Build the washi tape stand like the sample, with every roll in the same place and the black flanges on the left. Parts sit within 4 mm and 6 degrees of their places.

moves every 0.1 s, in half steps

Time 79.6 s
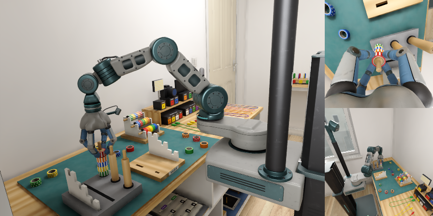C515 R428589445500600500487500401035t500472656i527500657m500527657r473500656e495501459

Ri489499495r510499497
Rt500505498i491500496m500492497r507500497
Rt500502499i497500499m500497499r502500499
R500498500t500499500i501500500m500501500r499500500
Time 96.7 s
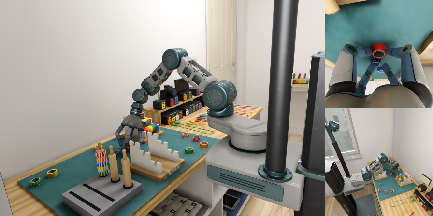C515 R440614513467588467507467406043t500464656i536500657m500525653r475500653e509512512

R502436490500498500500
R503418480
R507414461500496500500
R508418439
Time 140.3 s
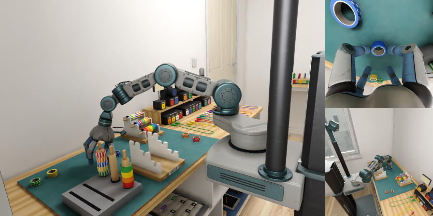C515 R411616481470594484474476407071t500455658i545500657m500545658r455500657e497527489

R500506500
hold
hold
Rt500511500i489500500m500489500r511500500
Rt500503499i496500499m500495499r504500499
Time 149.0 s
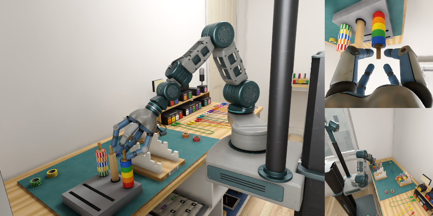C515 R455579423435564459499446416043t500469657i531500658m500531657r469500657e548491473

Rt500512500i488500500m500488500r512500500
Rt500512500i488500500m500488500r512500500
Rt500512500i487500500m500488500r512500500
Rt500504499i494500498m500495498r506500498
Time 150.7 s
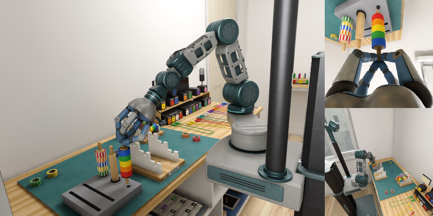C515 R455568423436565459497445417006t500484655i517500656m500509652r492500652e553488475

R507480507485518487500
R514486517481522483500
R522492526479524481500
R523498530478526483500
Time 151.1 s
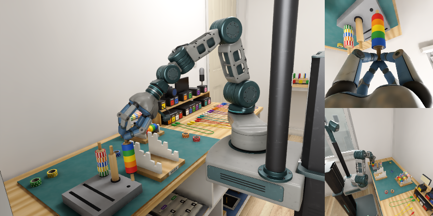C515 R458565426437567460478436427006t500484655i517500656m500509652r492500652e557487477

R525502532478526483500
R526504533478524480500
R526504533478524480500
R525506532478526480500
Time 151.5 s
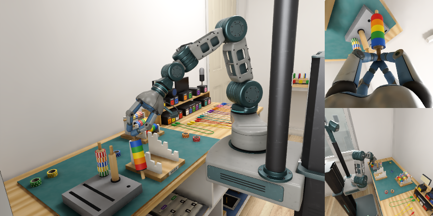C515 R463566433439569461456429444006t500484655i517500656m500509652r492500652e562486479

R526508530479526481500
R526510530479524481500t500522486i463500471
R525510532476524481500
R525510532476524481500
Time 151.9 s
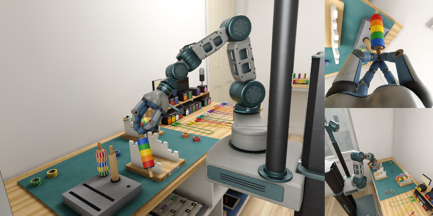C515 R469568440441571460438429466006t500484655i517500656m500509652r492500652e567486480

R523512530478524480500
R523514530478524480500
R523516530479526481500
R523516527479526481500
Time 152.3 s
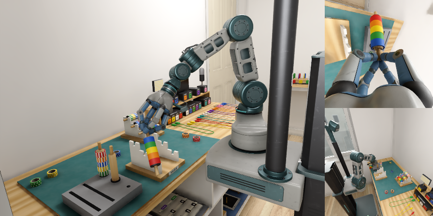C515 R473571445444572459426435487006t500484655i517500656m500509652r492500652e570486482

R523516527476524481500
R522518529476524481500
R521516527478524480500
R521516525478524480500
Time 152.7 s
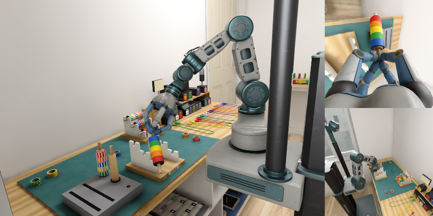C515 R479575452447573457416447514005t500484655i517500656m500509652r492500652e571486483

R521516527479526481500
R521518527479526481500
R521516525476524481500
R519518526476524481500t500521487i462500470
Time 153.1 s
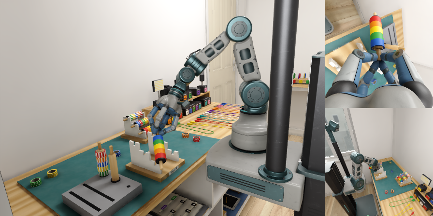C515 R483578457449573455415463538005t500484655i517500656m500509652r492500652e571487484

R519516526478524480500
R521516525478524480500
R521516525478526483500
R521516527478526483500
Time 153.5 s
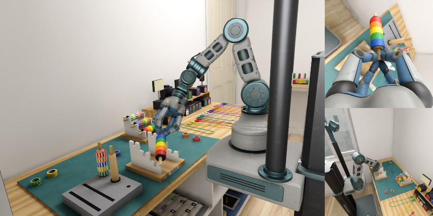C515 R487582463450573453420483558006t500484655i517500656m500509652r492500652e570487487

R522516526478524480500e503512511
R522518526478524480500e498514516
R522518526478526483500
R521518527478526483500
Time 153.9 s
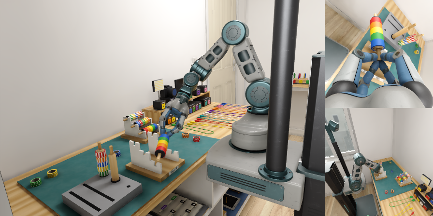C515 R492586468451572450431504573006t500484655i517500656m500509652r492500652e570490490

R521518527476524481500
R523518527478524480500
R523518530478524480500
R523518530478526483500
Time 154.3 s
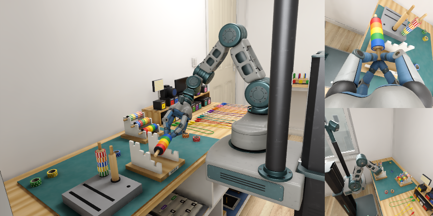C515 R496589473452570448446523581006t500484655i517500656m500509652r492500652e569492495

R523520530478526483500
R525522529479524481500
R521524525479522481500
R515524519481522483500
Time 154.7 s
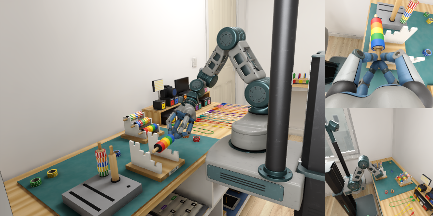C515 R502594480452568445468544584006t500484655i517500656m500509652r492500652e569495502

R508520512485518487500
R504514504490512493500
R500508500494506497500
R500502500t500521488i462500469
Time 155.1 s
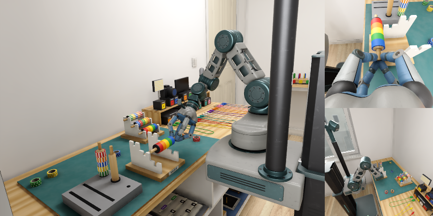C515 R503598482451567444479553582006t500484655i517500656m500509652r492500652e567497505

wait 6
R500500500
hold
hold
hold
hold
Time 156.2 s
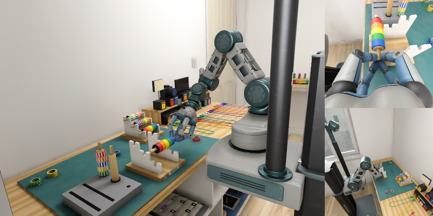C515 R503598482451567444479553582006t500484655i517500656m500509652r492500652e567497505

R500516500501498499500
R499532501504498496500
R499540501
R500538500501500499500
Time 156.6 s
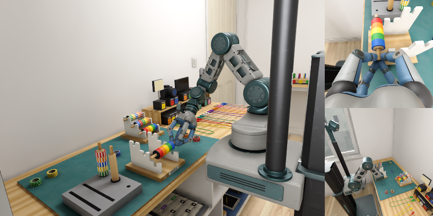C515 R503603482453569445479552583006t500484655i517500656m500509652r492500652e564499507

R501536501t500520488i461500468
R501530501
R500526500
R500522500
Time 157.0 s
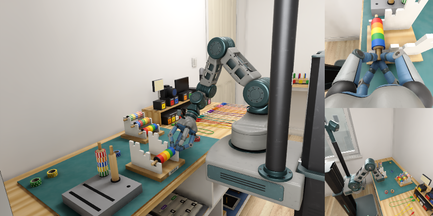C515 R503611482453569445479552583006t500484655i517500656m500509652r492500652e560503510

R500518500
R500514500
R501508501e501508501
Re506504497
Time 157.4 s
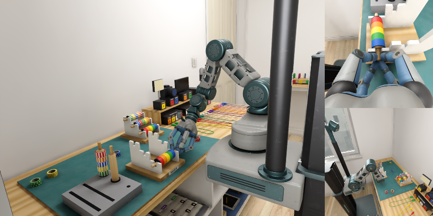C515 R503613482453569445479552583006t500484655i517500656m500509652r492500652e559506512

R503500503
hold
hold
Rt500515492i469500477m500479485r520500485
Rt500505498i488500494m500493496r507500496
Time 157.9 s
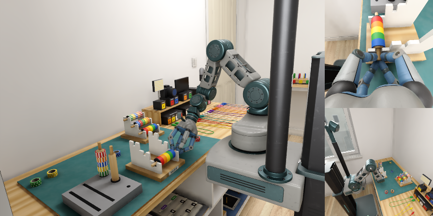C515 R503613482453569445479552583006t500484655i517500656m500509652r492500652e559506512

Rt500499500i501500500m500501500r499500500
Rt500499500i501500500m500501500r499500500
hold
Ri499500499m500499499
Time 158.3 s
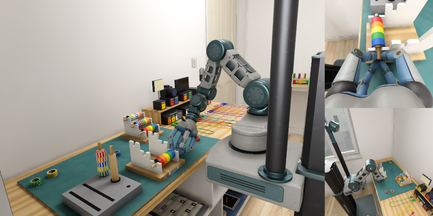C515 R503613482453569445479552583012t500481656i521500657m500512653r489500653e560506512

Rt500501499r501500499
Ri498500499
R501498501
R510496513501500499500i497500498
R519488523t500502499
R517472520509498497500
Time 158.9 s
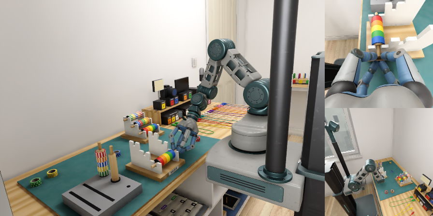C515 R505612485453570446480551583011t500482655i519500656m500512653r489500653e562505512

R507452510514494495500t500501500i499500500m500501501r498500501
R494432500523490489500t500498501i503500501m500506502r494500502
R487422501530490485500t500496502m500508503r492500503
R476424504531488484500t500496502i504500501m500508503r492500503
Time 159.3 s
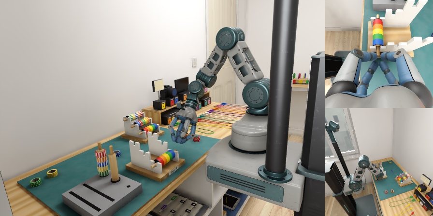C515 R505599487461580455478539589016t500481656i520500656m500516654r484500654e569492498

R464432506533488482500i502500501m500506503r494500503
R452444510534488484500t500498501
R442454511534488484500i501500501
R429466515534488484500r499500501
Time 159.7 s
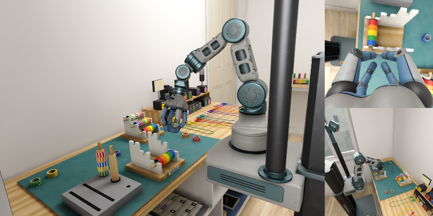C515 R497587489474593473473520594025t500478657i522500657m500522657r479500657e569487489

R418478518533488485500
R409490521533488485500r499500500
R403498523534488484500
R400502523536488485500
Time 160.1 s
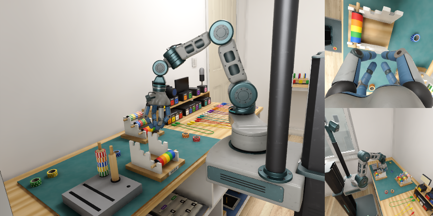C515 R479584494487599494466501594025t500478657i523500658m500522657r478500657e552489488

R402504522536488485500
R405510522536488485500
R405516522536488485500
R405524522536486485500e371554457
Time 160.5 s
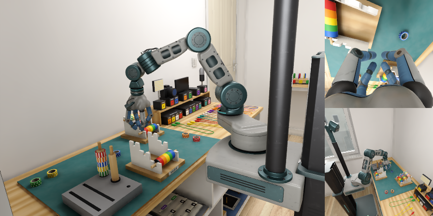C515 R459586500497598518457483589025t500478657i523500658m500522657r478500657e527495483

R408530522536486485500e368560452
R412538521537488484500
R413546519537488484500
R420550518536488485500
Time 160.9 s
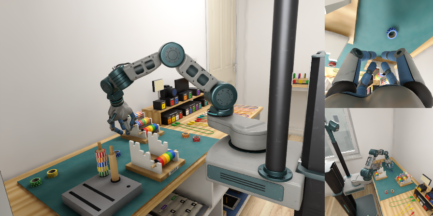C515 R440592505506591541447468579025t500478657i523500658m500522657r478500657e499508472

R432548518533488488500
R447540514527490491500
R464532509519492493500
R484518507510496496500
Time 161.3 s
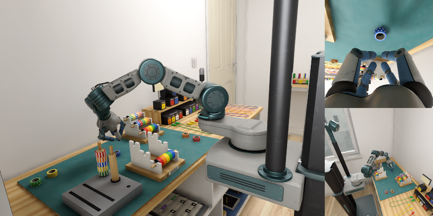C515 R429600507509582556440460569025t500478657i523500658m500522657r478500657e482520462

hold
hold
hold
hold
hold
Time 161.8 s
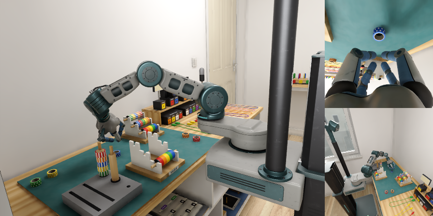C515 R428601508509581558439459568025t500478657i523500658m500522657r478500657e480521462

hold
R500516503t500488500i512500500m500513500r488500500
R498534504t500478500i522500500m500523500r478500500
R497552506
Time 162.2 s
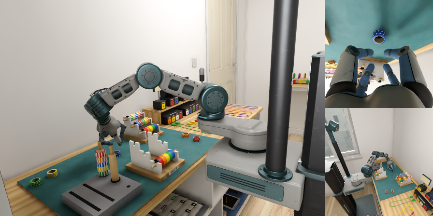C515 R428606509510581558439459568054t500463658i536500658m500536658r464500657e480523462

R498560504
R500554503
R500538500
R500520500
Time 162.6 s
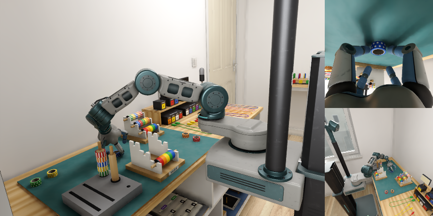C515 R428616509510581558439459568070t500456657i544500658m500545657r456500657e478529463

hold
hold
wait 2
Rt500506500i494500500m500494500r505500500
Rt500501500i498500500m500498500r501500500
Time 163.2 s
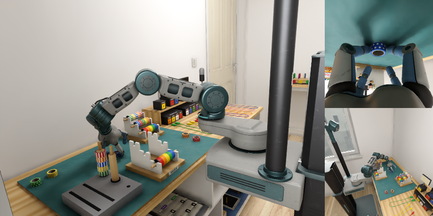C515 R428616509509581558439459568068t500457657i544500658m500544657r456500657e478529463

Rt500504499i493500499m500493499r507500499
Rt500507498i488500497m500489497r512500497
Rt500504500i495500500m500496500r504500500
Rt500498501i502500501m500497501r502500501
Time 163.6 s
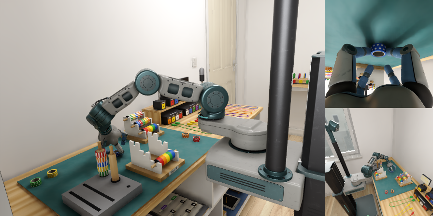C515 R428616509509581558439459568055t500461657i537500657m500535656r465500656e478529463

Rm500499502r501500502
Rt500502500i495500499m500498500r502500500
Rt500508498i489500497m500493498r508500498
Rt500510497i485500495m500490496r511500496
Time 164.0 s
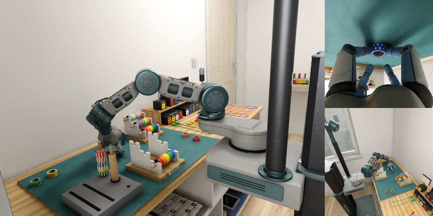C515 R428616509509581558439459568054t500461657i537500657m500533657r467500657e478529463

R500496500i487500496
R500482500500498500500t500509498m500493498
R501462499500494500500t500508498i488500497m500497499
R503434489500482500500
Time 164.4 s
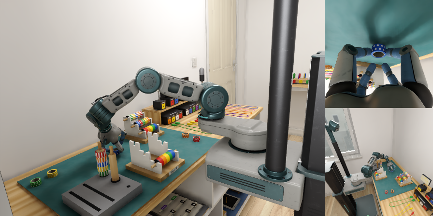C515 R428612509508581558438459566042t500463657i535500657m500524654r476500654e479526463

R506416475500472500500
R511412451500466500500e567428489
R513422430500464500500e571438482
R515432414500464500500
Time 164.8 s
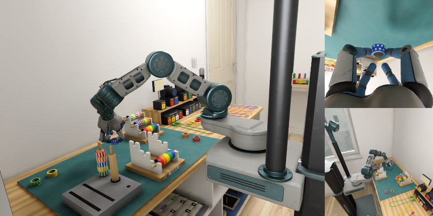C515 R429595500494581558424458550042t500463657i535500657m500524653r476500653e492512461

R518438408501466499500
R518440406501466499500
R516440407499466499500
R516440407499466499500
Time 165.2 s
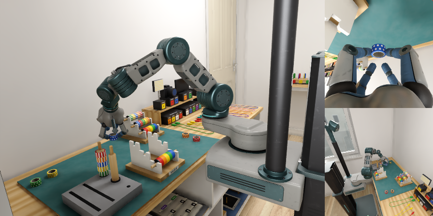C515 R433582480479581555414458528042t500463657i535500657m500524653r476500653e505501455

R516442407500466500500
R516446404500466500500
R518452403500466500500
R516462399501466499500
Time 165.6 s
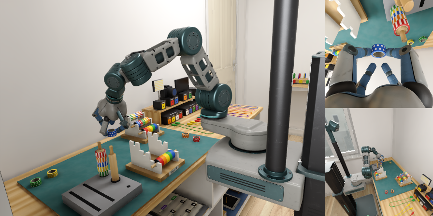C515 R436570459465581548409458505042t500463657i535500657m500524653r476500653e515494452

R517472396501466499500
R515484406499468499500
R513494424499474499500
R508508454500482500500
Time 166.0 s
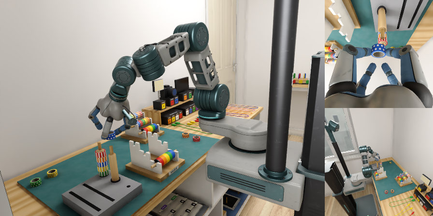C515 R439566439456581539410459485042t500463657i535500657m500524653r476500653e519492448

R503520477500486500500
R503518494
hold
hold
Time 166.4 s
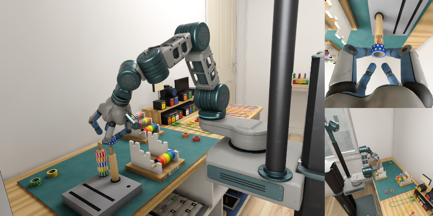C515 R439569436453581536412458479042t500463657i535500657m500524653r476500653e520492448

hold
hold
hold
hold
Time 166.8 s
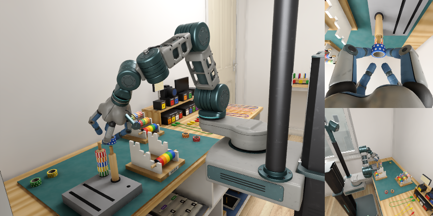C515 R439569436454581536411459479042t500463657i535500657m500524653r476500653e520492448

R499520501
R499542501
R497554500
R497556500
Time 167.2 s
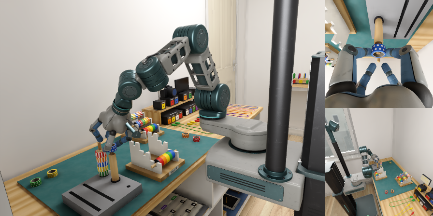C515 R439576436454581536411459479042t500463657i535500657m500524653r476500653e519494447

R499556501
R501552501
R501550501e494524494
R500548500e493524493
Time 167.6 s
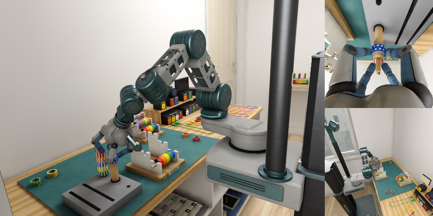C515 R439589437454581536411459479042t500463657i535500657m500524653r476500653e516498444

R500548500e486516488
R500548500e485516487
R500550500
R501548501
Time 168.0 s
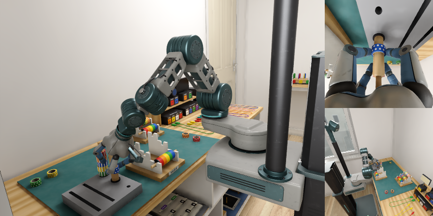C515 R439600437454581536411459479042t500463657i535500657m500524653r476500653e513502442

R501546499
R500538497
R501522501
hold
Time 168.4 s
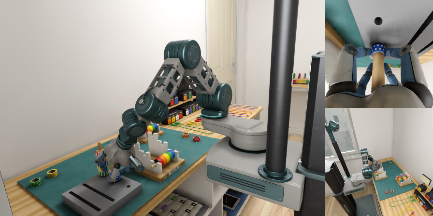C515 R439606436454581536411458479042t500463657i535500657m500524653r476500653e511506439

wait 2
Rt500504499i494500498
Rt500499500i499500500
R500498500t500498500i502500500m500502500r498500500
Rt500496500i504500500m500505500r495500500
